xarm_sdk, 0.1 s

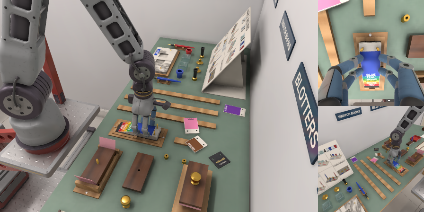R 623 128 890, -1 1 -100, 0 -100 -1, 35, tips 18 -25 146, 18 26 146, -18 26 147, -18 -27 147. Base. Camera 845 -433 1498, -22 73 -65, 96 29 0
arm.set_servo_cartesian([622.7, 127.8, 890.3, -179.5, 0.5, 0.0])
arm.set_gripper_position(233)
arm.move_thumb(18.4, -24.8, 145.9)
arm.move_index(18.4, 25.8, 146.0)
arm.move_middle(-18.4, 25.7, 146.6)
arm.move_ring(-18.4, -27.3, 147.1)
base.move(0.0, 0.0, 0.0)

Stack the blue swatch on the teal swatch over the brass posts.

arm.set_servo_cartesian([622.8, 127.8, 889.5, -179.5, 0.3, 0.0])
arm.set_gripper_position(133)
arm.move_thumb(18.4, -25.8, 145.9)
arm.move_index(18.4, 23.8, 145.5)
arm.move_middle(-18.4, 22.7, 145.1)
arm.move_ring(-18.4, -22.8, 145.6)
